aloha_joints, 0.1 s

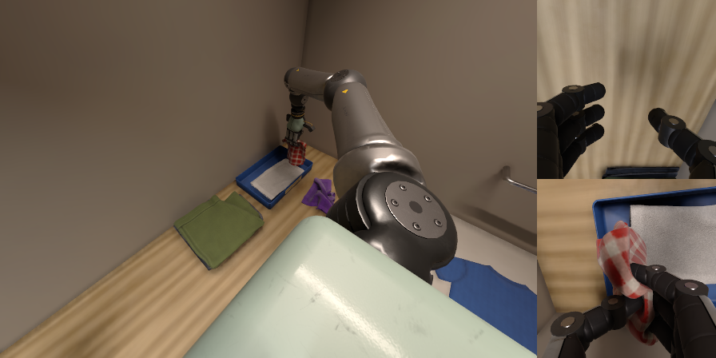R joints 103 59 -131 43 -72 21 -14, 504 -710 944, -1 -9 -100, 0 100 -9, 0, tips 0 5 135, 23 9 147, 0 17 150, -23 9 146. L joints 108 74 -119 119 -68 3 -46, 432 345 933, 5 -16 -99, 100 0 5, 42, tips 0 31 145, 23 -29 146, 0 -29 147, -23 -29 146. Torso joints 767. Base. Head -48 48. Camera 107 -60 1492, 45 -50 -74, -74 -67 0
[1.882, 1.286, -2.085, 2.080, -1.190, 0.048, -0.809, 0.34, 0.000, 0.031, 0.145, 0.023, -0.029, 0.146, 0.000, -0.029, 0.147, -0.023, -0.029, 0.146, 1.791, 1.036, -2.286, 0.744, -1.261, 0.367, -0.252, 0.00, 0.000, 0.005, 0.135, 0.023, 0.009, 0.147, 0.000, 0.017, 0.150, -0.023, 0.009, 0.146, 0.767, 0.000, 0.000, 0.000, -0.839, 0.837]

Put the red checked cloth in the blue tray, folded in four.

[1.882, 1.286, -2.085, 2.081, -1.190, 0.047, -0.809, 0.34, 0.000, 0.031, 0.144, 0.023, -0.029, 0.146, 0.000, -0.030, 0.147, -0.023, -0.029, 0.146, 1.786, 1.051, -2.268, 0.787, -1.254, 0.341, -0.225, 0.00, 0.000, 0.013, 0.129, 0.023, 0.009, 0.147, 0.000, 0.002, 0.145, -0.023, 0.009, 0.146, 0.767, 0.000, 0.000, 0.000, -0.837, 0.838]
